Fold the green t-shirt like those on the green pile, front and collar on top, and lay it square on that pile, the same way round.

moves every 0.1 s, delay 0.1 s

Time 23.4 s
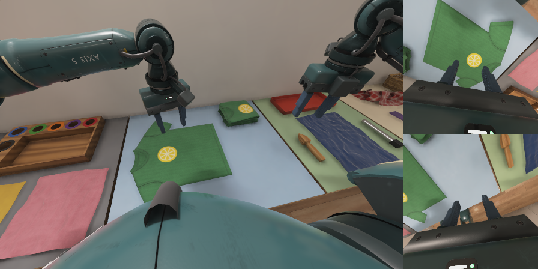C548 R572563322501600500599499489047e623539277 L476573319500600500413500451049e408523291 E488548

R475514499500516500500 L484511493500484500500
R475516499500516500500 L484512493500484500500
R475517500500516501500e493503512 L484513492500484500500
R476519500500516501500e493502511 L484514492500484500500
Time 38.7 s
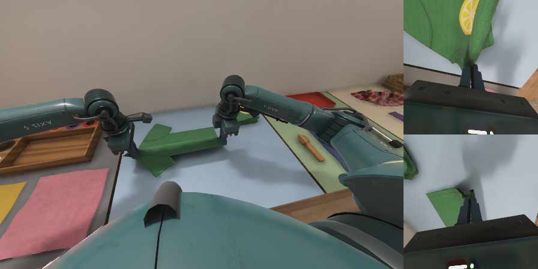C548 R519602334500600503521503402004e589562309 L438602318500600503520503402005e379538270 E488548

R497483514502500501500e496485507 L497484515
R497483514502500501500 L497484515502500500500
R497484515 L496483515
R497485515502500500500e494488506 L496484515502500501500
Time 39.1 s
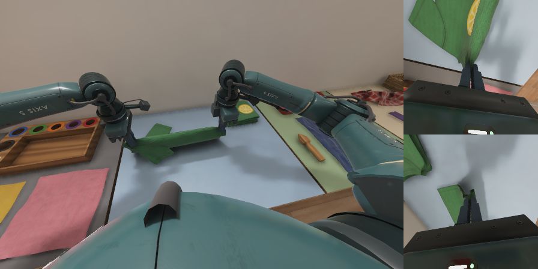C548 R518594340499600505520505402004e587556312 L437595324499600506520506402005e381535271 E488548

R497486515e496483506 L497485515502500501500
R497488513502500500500e496486505 L498488513502500501500
R498491510e497492503 L498491509
R498494507501500500500 L498494506501500500500
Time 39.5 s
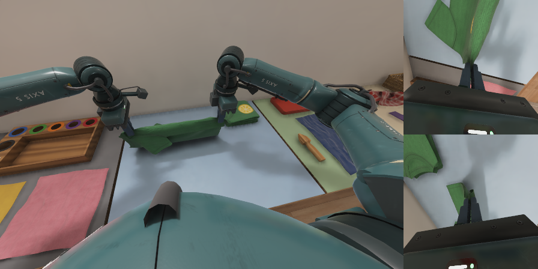C548 R516588346499600508520508402004e585550314 L436588330498600508520508402005e383532273 E488548

L499496504
hold
hold
hold
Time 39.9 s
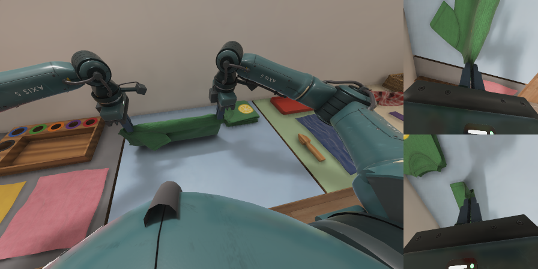C548 R516587348499600508520508402004e584549315 L435587332498600509520509403005e383531274 E488548

hold
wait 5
R500502500501500501500 L500503499501500500500
R501505499502500501500 L500506499
R501508498503500501500 L500509498502500501500
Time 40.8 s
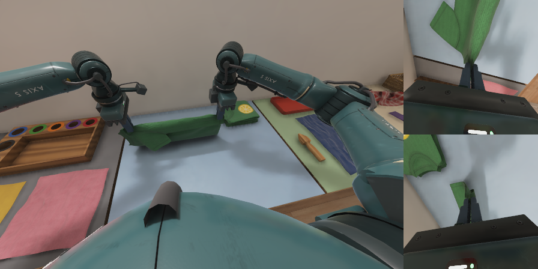C548 R516587348498600509520509402004e584549315 L436587332498600509520510403005e383532273 E488548

R501511498503500501500 L501511497503500501500
R501513497504500501500 L501513496504500501500
R501514495504500501500 L501514495505500501500e496501495
R501513494505500501500 L501513494505500501500e496501495
